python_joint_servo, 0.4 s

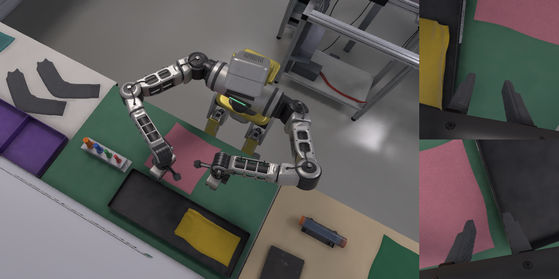R joints 91 35 -87 97 -95 91 -24, 485 -138 108, 13 -1 -99, 99 -9 13, 40. L joints 114 28 -106 107 102 -79 -15, 419 73 143, 12 0 -99, -99 2 -12, 40. Torso joints 385. Base. Camera 713 153 1382, -34 -14 -93, -48 87 4
right.servo_j([1.595, 0.619, -1.517, 1.693, -1.662, 1.584, -0.411])
right.gripper.move(0.040)
left.servo_j([1.982, 0.481, -1.842, 1.872, 1.779, -1.372, -0.254])
left.gripper.move(0.040)
torso.move(0.385)
base.move(0.000, 0.000, 0.000)

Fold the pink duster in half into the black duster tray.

right.servo_j([1.533, 0.896, -1.520, 2.024, -1.631, 1.583, -0.339])
left.servo_j([1.885, 0.312, -1.847, 1.860, 1.762, -1.325, -0.108])
